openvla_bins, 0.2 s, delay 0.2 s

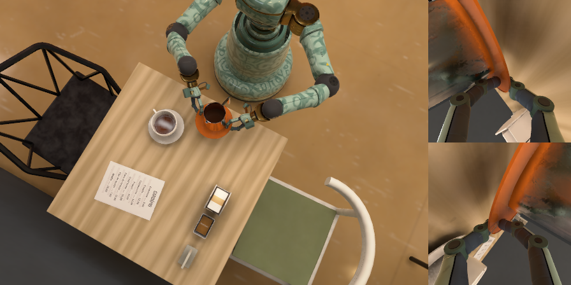R -53 -108 1142, 23 92 33, 57 14 -81, 1, tips 0 -8 97, 0 3 96. L 51 -54 1133, -84 34 43, 55 46 70, 1, tips 0 7 97, 0 -4 96. Camera 1169, 0 -18 -98

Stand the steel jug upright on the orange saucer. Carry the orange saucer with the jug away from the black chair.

143 153 128 128 128 128 0 128 128 128 128 128 128 143 154 128 128 128 128 0 128 128 128 128 128 128
